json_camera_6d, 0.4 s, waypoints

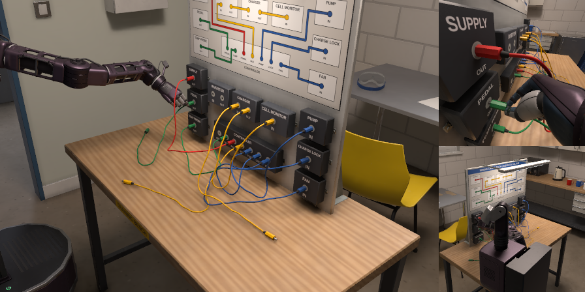R -133 -166 1650, 51 55 66, 57 36 -74, 0, tips 10 35 104, 13 48 106, 6 37 59, -8 34 53, -18 33 48. Base. Camera 1568, 0 -89 -45
{"arm": {"position": [-0.133, -0.166, 1.650], "rotation": [0.646, -0.753, 0.125, 0.567, 0.364, -0.739], "gripper": 0.000, "thumb": [0.010, 0.035, 0.104], "index": [0.013, 0.048, 0.106], "middle": [0.006, 0.037, 0.059], "ring": [-0.008, 0.034, 0.053], "little": [-0.018, 0.033, 0.048]}, "base": [0.000, 0.000, 0.000]}

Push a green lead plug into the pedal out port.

{"arm": {"position": [-0.130, -0.170, 1.656], "rotation": [0.643, -0.756, 0.120, 0.567, 0.365, -0.738], "gripper": 0.000, "thumb": [0.015, 0.053, 0.097], "index": [0.017, 0.027, 0.097], "middle": [0.006, 0.037, 0.054], "ring": [-0.008, 0.034, 0.049], "little": [-0.017, 0.034, 0.044]}, "base": [0.000, 0.000, 0.000]}
